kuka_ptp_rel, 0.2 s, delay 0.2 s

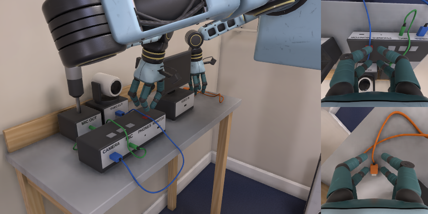R joints 74 50 -102 90 78 -73 -96, 462 -281 31, -8 -9 -99, -77 64 0, 28, tips 18 -22 131, 19 22 131, -19 22 131, -19 -22 131. L joints 67 55 -87 131 57 -84 -13, 386 158 129, 21 0 -98, -1 100 0, 9, tips 18 13 131, 19 -12 131, -19 -13 131, -19 13 131. Torso joints 754. Base. Camera -66 675 417, 56 -73 -40, -79 -61 0

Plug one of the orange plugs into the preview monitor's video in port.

R: PTP_REL {A1 -0.13, A2 -0.20, A3 0.04, A4 -0.25, A5 -0.02, A6 0.06, A7 -0.03}
R: GRIP(28.4)
L: PTP_REL {A1 0.00, A2 -0.03, A3 0.00, A4 -0.08, A5 0.02, A6 0.01, A7 -0.04}
L: GRIP(10.3)
